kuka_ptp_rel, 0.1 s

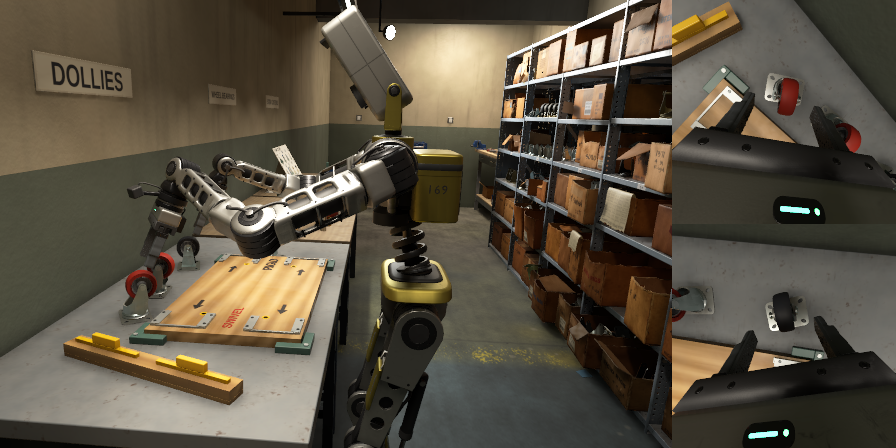R joints 58 26 -42 77 -133 88 12, 608 -179 123, 38 13 -92, 33 -94 0, 80. L joints 64 24 -53 80 -143 101 69, 590 192 142, 35 21 -91, 52 -86 0, 78. Torso joints 464. Base. Camera 98 1209 470, 6 -97 -22, -100 -7 3

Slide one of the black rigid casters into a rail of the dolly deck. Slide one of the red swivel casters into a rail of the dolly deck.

R: PTP_REL {A1 0.23, A2 -0.42, A3 -0.14, A4 -0.91, A5 -0.08, A6 -0.14, A7 -0.19}
L: PTP_REL {A1 0.45, A2 -0.59, A3 -0.57, A4 -1.24, A5 0.39, A6 -0.21, A7 0.67}
